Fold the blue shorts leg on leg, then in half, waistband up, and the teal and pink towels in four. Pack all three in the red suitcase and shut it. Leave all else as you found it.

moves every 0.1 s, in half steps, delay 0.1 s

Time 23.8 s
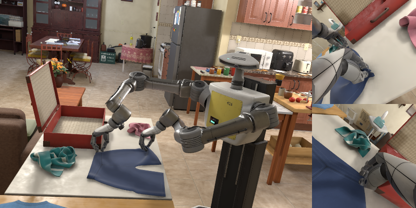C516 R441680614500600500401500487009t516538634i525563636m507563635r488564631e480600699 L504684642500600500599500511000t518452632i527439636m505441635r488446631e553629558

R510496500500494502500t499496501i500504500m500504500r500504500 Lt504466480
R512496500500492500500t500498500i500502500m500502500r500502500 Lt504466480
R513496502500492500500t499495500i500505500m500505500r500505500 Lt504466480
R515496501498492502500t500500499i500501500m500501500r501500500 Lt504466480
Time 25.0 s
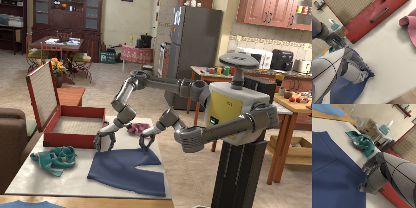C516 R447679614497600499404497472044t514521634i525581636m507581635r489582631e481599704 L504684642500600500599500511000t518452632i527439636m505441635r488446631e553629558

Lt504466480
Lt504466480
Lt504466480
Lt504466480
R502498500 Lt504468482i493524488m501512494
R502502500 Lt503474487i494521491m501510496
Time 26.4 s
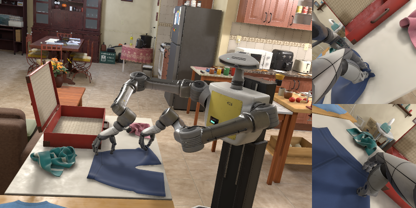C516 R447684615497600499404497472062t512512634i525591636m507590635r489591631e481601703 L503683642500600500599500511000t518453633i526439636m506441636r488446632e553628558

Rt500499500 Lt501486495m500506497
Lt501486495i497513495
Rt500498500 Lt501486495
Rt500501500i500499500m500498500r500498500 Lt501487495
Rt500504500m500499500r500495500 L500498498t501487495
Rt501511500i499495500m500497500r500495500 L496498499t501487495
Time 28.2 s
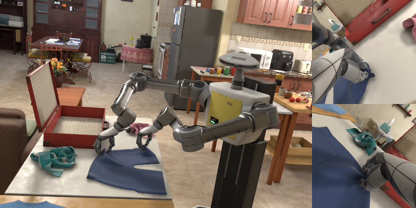C516 R447685615496600499404496472018t517538631i524571634m506574634r489573631e481602703 L500683642500600500599500511000t518453633i526439637m506441636r488447632e553628559

Rt499506499i499495500m500497501r500498500 L496498499t501487495
Rt500507498i499495499m500496500r500497500 L496498499t501487495
Rt500506498i500494499m500496500r500496500 L496498499t501487495e496488501
Rt499505499m500497500 L498498498t501487495e494480501
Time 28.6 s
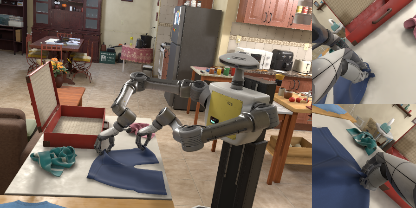C516 R447685615496600499404496472009t518543631i524567634m506569634r489569631e481602703 L499683641500600500599500511000t518453633i526439637m506441636r488447632e553627559

Rt499505499i500496499m500497500r500497500 L498498498t501487495e496486501
Rt499505499i499496499 L498498498t501487495e498496500
Rt499506498i499495499m500497500r500498500 L496500499t501487495e500500500
Rt499506498r500498500 L495498497t501487495e500500500
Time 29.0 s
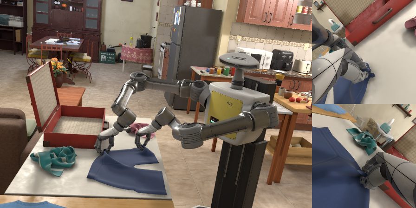C516 R447685615496600499404496472004t518545631i524564634m506566634r489565631e481602703 L498683641500600500599500511000t518453633i526439637m506441636r488447632e552625559

Rt500506498 L496498499t501487495e500498500
Rt500507498i500495499m500497500r500498500 L498498498t501487495
Rt500507498 L498500498t501487495
Rt500507497i500494498m500497499 L496500499t501487495
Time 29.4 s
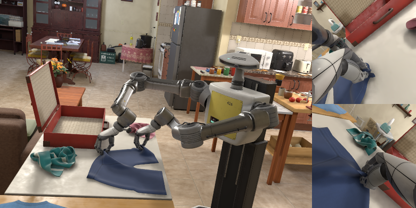C516 R447685615496600499404496472003t518545631i524564634m506565634r489563631e481602703 L496683641500600500599500511000t518453633i526439637m506441636r488447632e552624559

Rt500508497i499494498m500496499r500498500 L496498499t501487495e496492503
Rt500508497 L498498498t501487495e495484503
Rt500508497 L500498498t501487495e496490503
R504504501t500508497 Lt501487495e498492500
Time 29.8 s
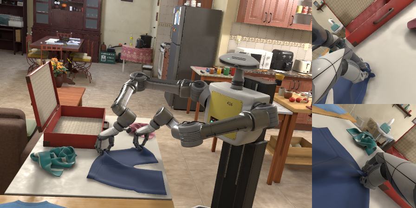C516 R447685615496600499404496472002t518545631i524563634m506564634r489561632e481602703 L495683641500600500599500511000t518453633i526439637m506441636r488447632e551623559

Rt500508497 Lt501487495
Rt500508497 Lt501487495
Rt500508497 Lt501487495
Rt500508497 Lt501487495
Rt500508497 Lt501487495
Rt500508497 Lt501487495
R504502501t500509497i499493498 L502496500t501486494i497514495
R504494499t500510496i499492498 L502484498502500502500t501484493m500507497
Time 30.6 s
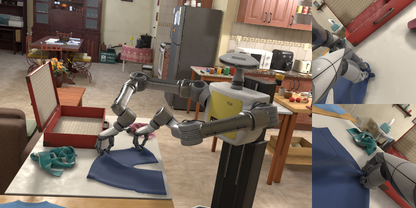C516 R447685615496600499404496472002t518545631i524563634m506564634r489561631e481602703 L495683641500600500599500511000t518453633i526439637m506441636r488447632e551621559

R504484499502500500500t500511496m500496499 L503470495t501484493i497515494
R503470495504502501500t500511496 L504456491504500501500t501484493
R504460491507502503500t500511496i499492497m500495498r500499500 L503444487506500501500t501484493
R505458487506502501500t500512496 L504440481508500500500t501484493
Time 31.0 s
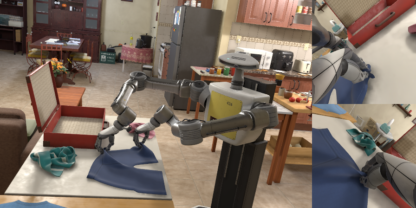C516 R447682614496600500404497473002t518545632i524563635m507564635r489561631e481600703 L495677640499600502599501511000t518453633i526439636m506441636r488447632e551619557

R503460485506502501500t500512496i499491497 L505442476506500501500t501484494
R503462483506502501500t501512495 L507446472506500501500t501484494e507474466
R504464481506502501500t501512495m500495498r500499500 L505448466506500501500t501484494e509472463
R503466477506504501500t501512495 L506450462506500501500t501484493e515476454
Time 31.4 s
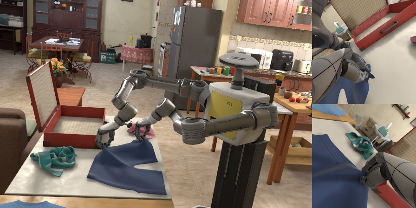C516 R448674612496600505404497474001t518546632i524563635m507564635r489560631e480596699 L495665635499600507599501511000t518453633i526440636m506441636r488447632e552614550

R505470474t501512495 L508454460506500499500t501484493r500501500
R505472473504502501500t501512495 L507456456506500499500t501484493
R505472473507502503500t501512495 L507458454506500501500t501484493
R504472471507502503500t501512495 L508462451506500501500t501484493
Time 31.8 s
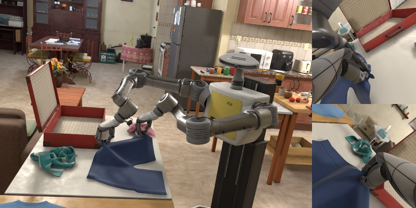C516 R448667607495600509403498476001t518546632i524563635m507564635r489559631e479594693 L496655627498599512599500511000t518453633i526440636m506441636r488448632e556610540

R504474471504502501500t501512495 L508466449t501484493
R506478468504502501500t501512495 L508468449504500501500t501484493
R504480469504502501500t501512495 L510470447506500501500t501484493
R505480466504502501500t501512495 L509472445506500499500t501484493
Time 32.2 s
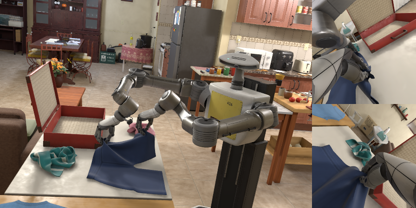C516 R448662600495599513403498477001t518546632i524563635m507564635r489559631e479592685 L497648616497599516599501511000t518453633i526440636m506441636r488448632e562607529

R505482466504502501500t501512495m499494498 L509474443504500499500t501483493e537490452
R505484466504500501500t501512495 L509478443506500501500t501483494e541490451
R505486464504500501500t501512495 L509482443506500501500t501483494
R505488464504502501500t501513495 L510484441t501483493
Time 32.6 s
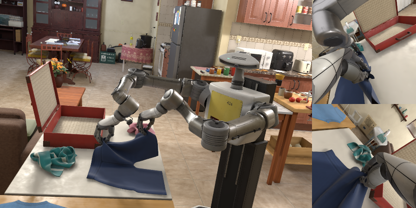C516 R449659593495599516402498478001t518546632i524563635m506563635r489559631e478591677 L499643604497598521599500511000t518453633i526440636m506441636r488448632e570605519

R505488466504502501500t501513495 L508486441504500499500t501483493
R506490468504502501500t501513495 L508488447506500501500t501483493m500508496
R505492474t501513495i499490497 L507492456t501484493
R504494481502502502500t501513495 L507494466t501484493
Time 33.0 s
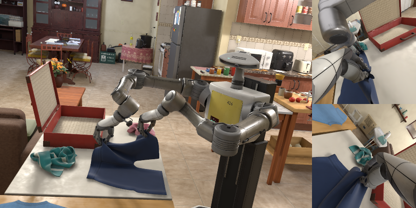C516 R449657586495598519402499480001t518546632i524563635m506563635r489559631e479590668 L500640592497597524599500511000t518453633i527439636m507441636r488448632e579605510

R503496485t501513495 L505496476502500500500t501483493
R501498494500500502500t501514495m500494498r500499500 L504498489t501483493
Rt501514495 Lt501483493
Rt501514494i499490496 Lt501483493
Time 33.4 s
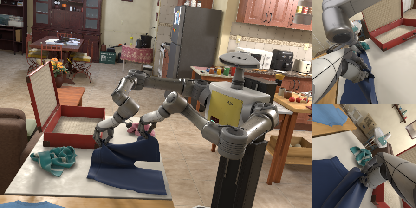C516 R449657583494598521402498480001t518545632i524562635m506563635r489559631e479590664 L501639587497597526599500511000t518453633i527439636m507441636r488448632e583605507

Rt501514494m500493497r500499500 Lt501483493
Rt501514494 Lt501483493
Rt501514494 Lt501483493
Rt501514494 L502498500t501483493
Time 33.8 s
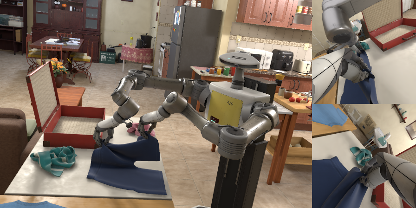C516 R449657583494598521402498480001t518545633i525562635m506563635r489558631e479590664 L501639587497597526599500511000t518453633i527439636m507441636r488448632e583605507

Rt501514494 Lt501483493
Rt501514494 Lt501483493
Rt501514494 Lt501483493
Rt501514494 Lt501483493
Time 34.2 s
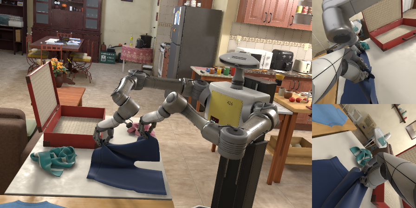C516 R449657583494598521402498480001t518545632i525562635m507563635r489557631e479590664 L501639587497597526599500511000t518453633i527439636m507441636r488448632e583605507

Rt501514494 Lt501483493
Rt501514494 Lt501483493
Rt501514494 Lt501483493
Rt501514494 Lt501483493
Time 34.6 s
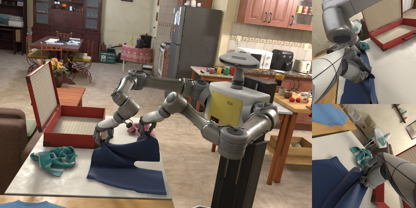C516 R449657583494598521402498480001t518545632i525562635m507563635r489557631e479590664 L501639587497597526599500511000t518453633i527439636m507441636r488448632e583605507

R503498495502500500500t501514494 L504498491502500502500t501483493
R505500487504500499500t501515494 L507500476504500501500t501483493
R507502476506500501500t501515494 L510506457509500502500t501483493
R506504468508502500500t501515494 L512510447515500501500t501483493
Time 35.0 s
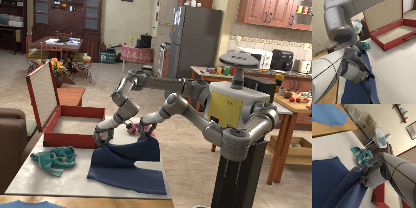C516 R450657581494597523402499480001t518545632i525562635m507563635r489557631e480590662 L501640584496596528599500511000t518453633i527439636m507441636r488448632e585606505

R507508464508502500500t501515494 L512516438516500501500t501483493
R507510464509502502500t501515494 L511518436517500503500t501483493
R508510468511500502500t501515494 L512520438517500503500t501483493
R508510468511500502500t501515494 L512520440516500501500t501483493
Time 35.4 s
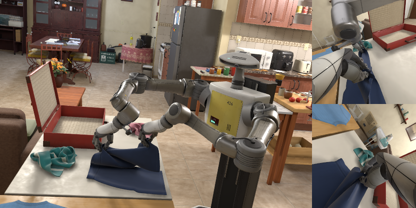C516 R451659574494595529402500482001t518545632i525562635m507563635r489557631e482591651 L503643571495592539599500511000t518453633i527439636m507441636r488448632e598612498

R506512470509502502500t501515494 L513524442515500501500t501483493e553514479
R504516471509502504500t501515494 L511526443515498503500t501483493e553516481
R505518473511500504500t501515494 L509530445517498503500t501483493
R507518472509500506500t501515494 L510534447516500501500t501483493
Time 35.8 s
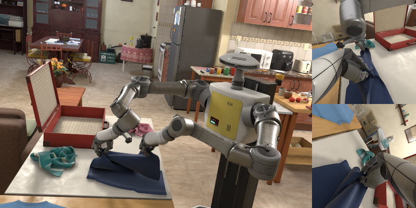C516 R452662567493593537402500483001t518545632i525561635m507563635r489557631e486594640 L505649559494586550599501511000t518453633i527439636m507441636r488447632e610616493

R505520474509502506500t501515494 L510538449515500501500t501483493
R505522476509502506500t501515494 L510538451515500501500t501483493
R505524476509500506500t501515494 L509542455517500503500t501483493
R506524478511500506500t501515494 L510546457517498503500t501483493
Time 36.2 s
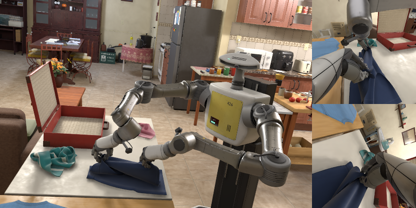C516 R452667561490589544401498484001t518545632i525561635m507563635r489557631e492597629 L507657548493580560599500511000t518453633i527439636m507441636r488447632e620620491

R506526480512500508500t501515494 L508550462517498503500t501483493
R507528482512500508500t501515494 L509552465518500500500t501483493
R503528485511500506500t501515494 L507550474518500500500t501483493
R504526489509500506500t501515494 L506544480515500501500t501483493
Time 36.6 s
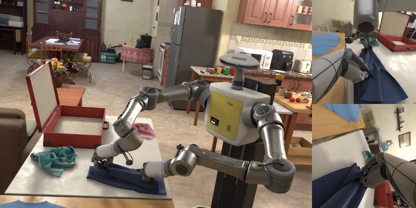C516 R453673557487584552401495484001t518545632i525561635m507563635r489557631e499602618 L509668540492570571599500511000t518453633i527439636m507441636r488447632e625626491

R503520493507500505500t501515494 L505536487511500502500t501483493
R502512498505500505500t501515494 L504526491508500500500t501483493
R502506502t501515494 L504516497t501483493
Rt501515494 Lt501483493
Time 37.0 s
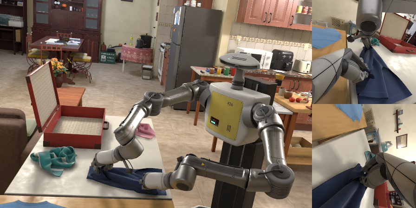C516 R454677555485581557402493484001t518545632i525561635m507563635r489557631e505607612 L509675536491564576599500511000t518453633i527440636m507441636r488447632e627633493

Rt501515494 L501498504500500500500t501483493
Rt501515494 Lt501483493
Rt501515494 Lt501483493
Rt501515494 L502496502t501483493
R499494506t501515494 L502490508498500498500t501483493
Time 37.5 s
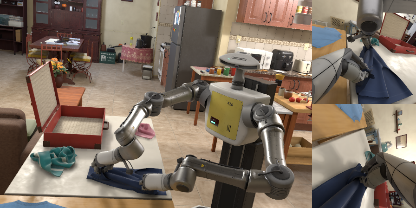C516 R454678555484581557402492484001t518545632i525561635m507563635r489557631e506607611 L509675537491564577599501511000t518453633i527440636m507441636r488447632e627634494

R499488515t501515494 L499478516t501483493
R499480523498500498500t501515494 L498464529496500499500t501483493
R498474531495500497500t501515494 L496452540492500500500t501483493e484462491
R497470535495500497500t501515494 L497448547492500500500t501483493e482460491
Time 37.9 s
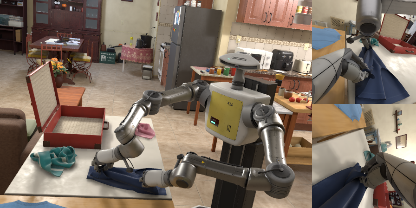C516 R454676557484581556402492484001t518545632i525561635m507563635r489557631e503605614 L509672539491565576599500511000t518453633i527440636m507441636r488447632e626631493

R497470537495500497500t501515494 L496446548492500500500t501483493e481472496
R497472537495500497500t501515494 L496450550491500498500t501483493
R497472537495500497500t501515494 L494452552491500498500t501483493
R495474538493500497500t501515494 L495456556492500500500t501483493
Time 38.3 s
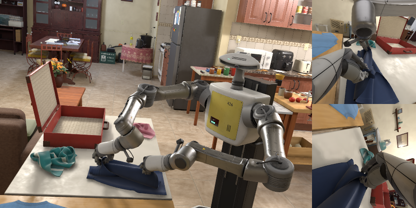C516 R453671563485583553402493483001t518545632i525561635m507563635r489557631e495599624 L508662547491569572599500511000t518453633i527440636m507441636r488447632e623624491

R496476540t501515494 L496458558492500500500t501483493
R496480542495500497500t501515494 L494462558492500500500t501483493
R496480542493500497500t501515494 L494464560490500500500t501483493
R496482542493500497500t501515494 L494468562490502500500t501483493
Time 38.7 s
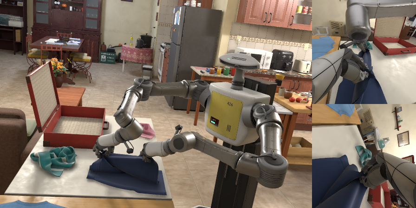C516 R452665571486586549402494483001t518545632i525561635m507563635r489557631e489595634 L506653560492574566599500512000t518453633i527440636m507441636r488448632e617622492

R496482542495500497500t501515494 L492470563489502498500t501483493
R496484540495500497500t501515494 L492472563489500498500t501483493
R496486540495500497500t501515494 L495472564490500500500t501483493
R496488542493500497500t501515494 L495474564490500500500t501483493
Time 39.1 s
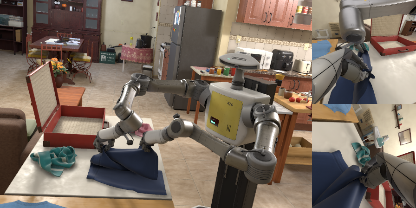C516 R451662579488588546402495483001t518545632i525561635m507563635r489557631e484591645 L505647571493579561599500511000t518453633i527440636m507441636r488448632e607621495

R496488542494500499500t501515494e486498544 L493476565489500498500t501483493
R495488538496500499500t501515494e489500537 L494480560489500498500t501483493
R497490533495500497500t501515494e490504533 L496486552490500500500t501483493
R497494525t501515494e493504528 L498490541492500500500t501483493
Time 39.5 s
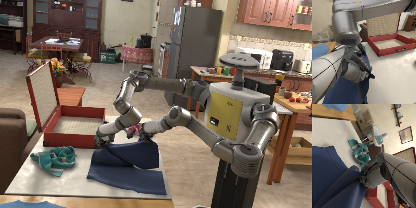C516 R450660588488590541402495483001t518545632i525561635m507563635r489557631e481589655 L503642586494584554599500511000t518453633i527440636m507441636r488448632e595618501

R500496518498500498500t501515494e497500513 L498492531494500499500t501483493
R500496512t501515494e499498504 L500494518t501483493
Rt501515494e500502498 L502496508t501483493
R502498502500502500500t501515494 Lt501483493
